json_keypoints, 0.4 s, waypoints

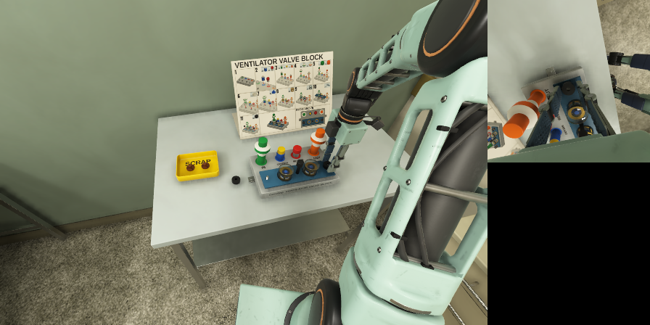R 504 -81 76, 0 0 -100, -96 -29 0, 37. Base. Camera -2 145 610, 65 8 -75, 13 -99 0
{"arm": {"points": [503.9, -81.4, 196.5, 530.8, -73.0, 76.4, 476.5, -89.5, 76.5]}, "base": [0.0, 0.0, 0.000]}

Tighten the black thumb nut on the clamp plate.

{"arm": {"points": [503.4, -81.0, 196.8, 521.3, -75.6, 76.8, 485.1, -86.4, 76.8]}, "base": [0.1, -0.2, 0.000]}
